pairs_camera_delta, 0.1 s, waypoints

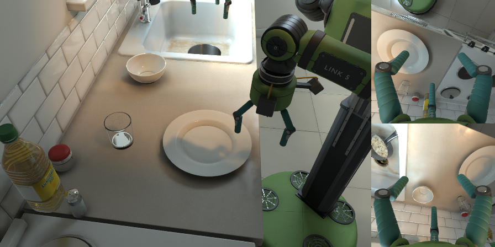R 83 -349 955, 3 70 71, 64 54 -55, 102. L 174 13 690, 1 70 71, 60 56 -57, 102. Camera 725, -2 -70 -71

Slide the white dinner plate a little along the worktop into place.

R: position x=-8 y=+15 z=+16 rotation rx=+0.4 ry=-3.7 rz=-5.9 | L: position x=-1 y=+0 z=+0
